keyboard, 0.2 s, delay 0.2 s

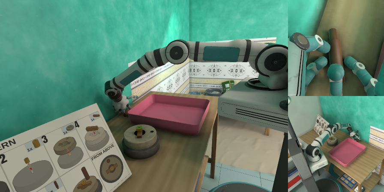R -166 462 1012, 16 81 56, 46 44 -77, 34, tips 0 -29 141, 112 -36 129, 14 19 147, 12 -17 93, -24 -8 146. Base. Camera 489, -3 34 94, 100 10 0

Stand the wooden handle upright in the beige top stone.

> f1 x1
